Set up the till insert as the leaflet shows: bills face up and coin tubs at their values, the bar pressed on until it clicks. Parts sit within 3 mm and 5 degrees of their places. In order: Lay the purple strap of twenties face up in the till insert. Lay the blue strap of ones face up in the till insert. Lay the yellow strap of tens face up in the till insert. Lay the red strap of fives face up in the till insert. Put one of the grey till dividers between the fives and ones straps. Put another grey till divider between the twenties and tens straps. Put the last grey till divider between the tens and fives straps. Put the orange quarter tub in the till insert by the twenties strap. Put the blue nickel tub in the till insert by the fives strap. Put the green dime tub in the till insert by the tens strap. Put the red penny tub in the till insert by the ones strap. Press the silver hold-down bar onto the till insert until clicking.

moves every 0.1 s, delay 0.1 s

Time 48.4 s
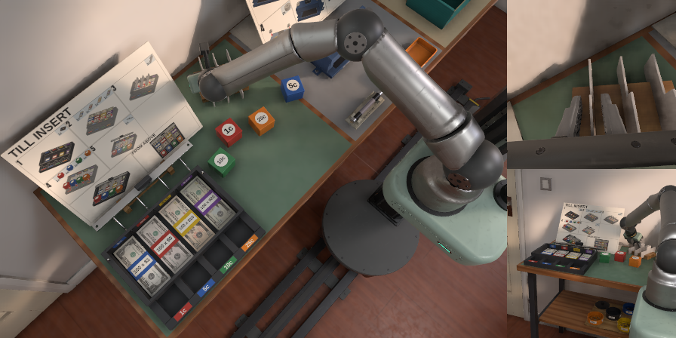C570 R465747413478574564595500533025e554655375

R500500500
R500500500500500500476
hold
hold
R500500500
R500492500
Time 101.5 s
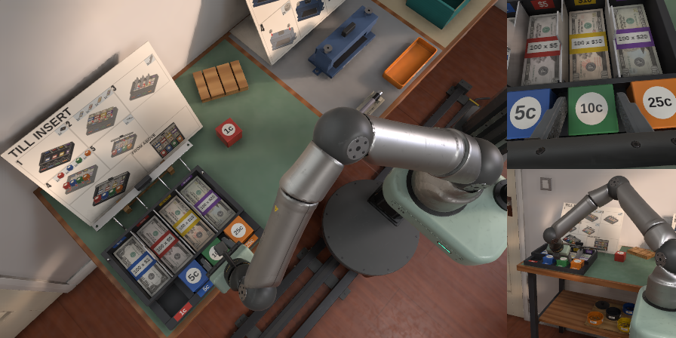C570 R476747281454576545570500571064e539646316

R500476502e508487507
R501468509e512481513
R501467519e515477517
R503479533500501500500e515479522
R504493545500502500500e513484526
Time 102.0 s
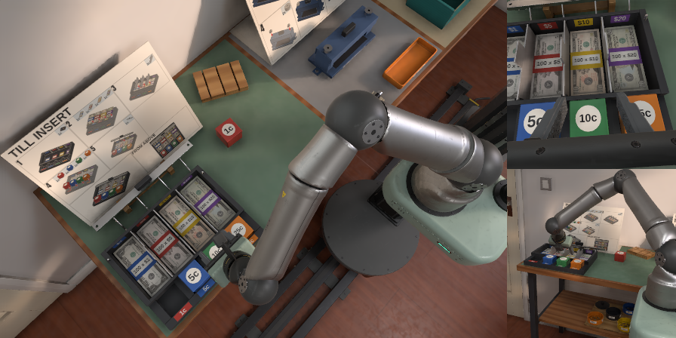C570 R477733287454576545570500572064e546636324

R503500551500502500500e513487528
R504500551500502500500e514488527
R504500551500502500500e514489525
R504500551500502500503e514489524
R504500551e515491523
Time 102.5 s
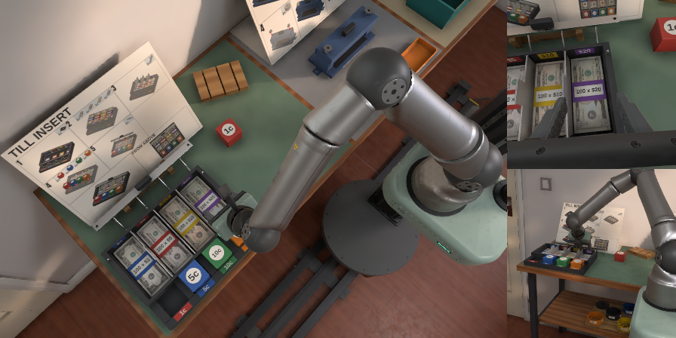C570 R479732314455576547573501569064e554629338

R504500550501502500500e515492522
R504500550e514494521
R503500551500502500500e515494521
R504501551e515495520
R504501550500501500500e514496519
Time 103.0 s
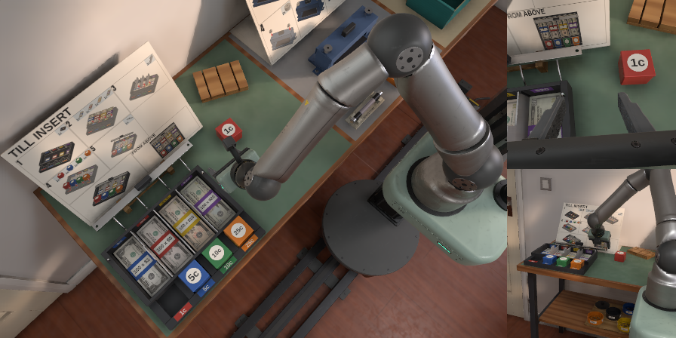C570 R481733342457576548575500566067e562625350

R504503549500502500500e512498519
R504505546e509501518
R503509535500501500503e504504514
R502511522e500506510
R500507510
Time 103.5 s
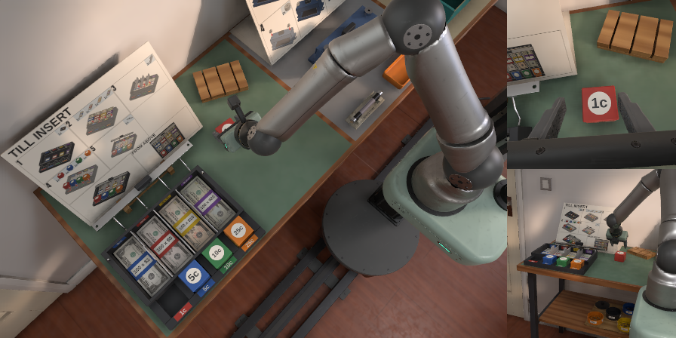C570 R483736365458576549576500565070e566626359

hold
R500500499
hold
hold
hold
R499513501
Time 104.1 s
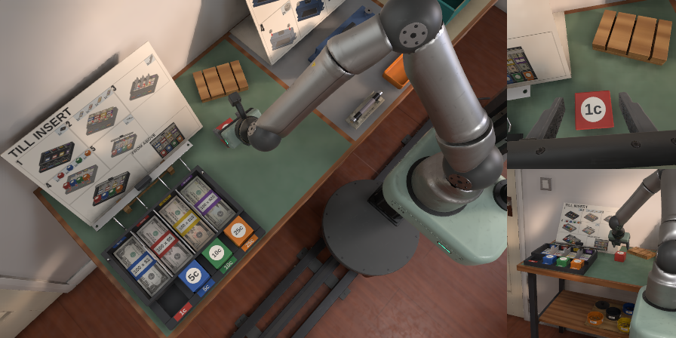C570 R483737367458576549576500565070e566626359

R498525503501500500500
R497527503
R499521501e489516507
R500512500
hold
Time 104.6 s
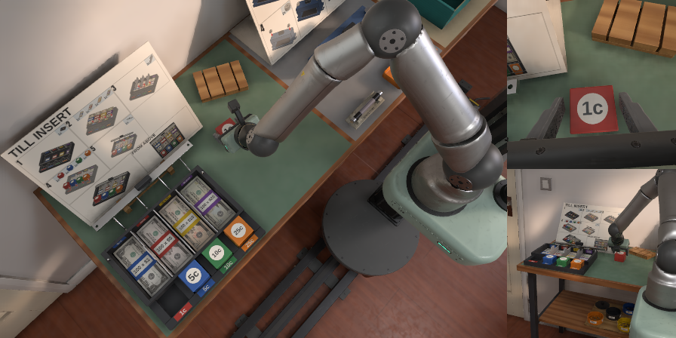C570 R482748368458576550576500565070e560634362

hold
R500499500500500500460
R500500500500500500460
R500500500500500500460
R500500500500500500490
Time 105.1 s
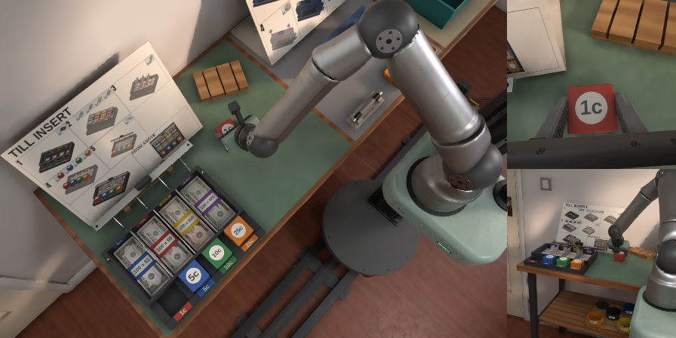C570 R482748368458576550576500565057e560634362

R500498500500500500490
R500487500500500500490
R500473500
R500461499e520476492
R499456497e522475491
R495464483
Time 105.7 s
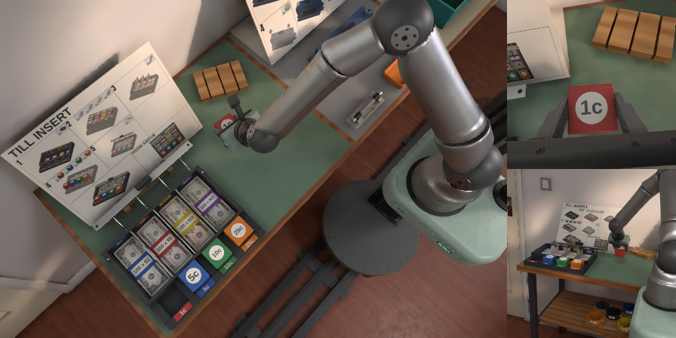C570 R482738367458576550576500565057e565628359

R490477466500499500500
R487490455
R486497451500499500500e482507483
R485500448e479511483
R485501448500499500500e479512481
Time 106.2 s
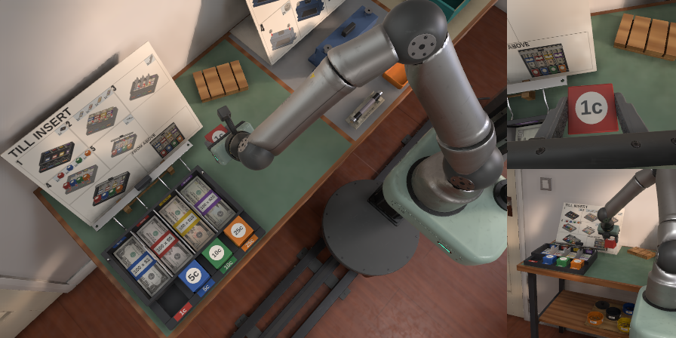C570 R476727346457576549575500566057e562625348

R486500449500498501500e479512479
R486501449e479513478
R485500449500498500500e479514476
R485500449e480515474
R486500449500499500500e480517473
